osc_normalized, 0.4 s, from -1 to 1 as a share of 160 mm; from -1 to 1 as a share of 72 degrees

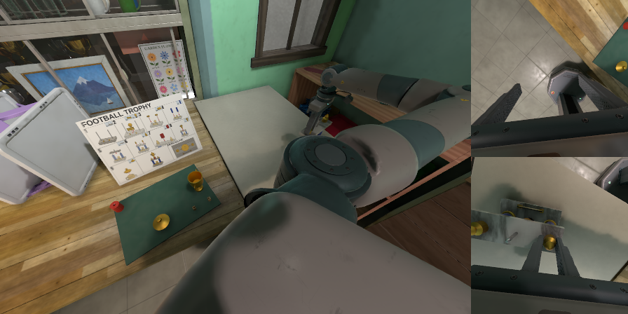R 143 -776 197, 0 0 -100, 22 97 0, 26. L 410 365 395, 0 0 -100, 37 -93 0, 128. Base. Head -55 50. Camera 96 -64 708, 37 -53 -76, -82 -57 0

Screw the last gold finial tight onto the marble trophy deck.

[0.001, -0.003, -0.003, 0.000, 0.000, 0.011, 0.42, 0.000, 0.000, 0.000, 0.000, 0.000, 0.000, -1.00, 0.000, 0.000, 0.000, 0.000, 0.000]
